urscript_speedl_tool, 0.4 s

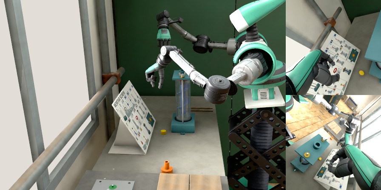R 120 369 1839, -1 100 0, 0 0 -100, 2, tips 16 34 125, 17 58 126, 6 45 62, -10 43 56, -22 42 51. L 47 495 1622, 0 100 0, 71 0 -70, 17, tips 15 -24 124, 15 -69 125, 7 -44 74, -10 -40 66, -21 -39 60. Base. Camera 795, -2 32 95, 100 5 0

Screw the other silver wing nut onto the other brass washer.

speedl(in_tool([0.181, 0.073, 0.071, -0.01, 0.00, 0.45]), a=5) # right
rq_move(255) # right
set_thumb([0.000, 0.000, 0.000]) # right
set_index([0.000, 0.000, 0.000]) # right
set_middle([0.000, 0.000, 0.000]) # right
set_ring([0.000, 0.000, 0.000]) # right
set_little([0.000, 0.000, 0.000]) # right
speedl(in_tool([0.000, 0.000, 0.000, 0.00, 0.00, 0.00]), a=5) # left
rq_move(210) # left
set_thumb([0.000, 0.000, 0.000]) # left
set_index([0.000, 0.000, 0.000]) # left
set_middle([0.000, 0.000, 0.000]) # left
set_ring([0.000, 0.000, 0.000]) # left
set_little([0.000, 0.000, 0.000]) # left
set_base([0.000, 0.000, 0.000])
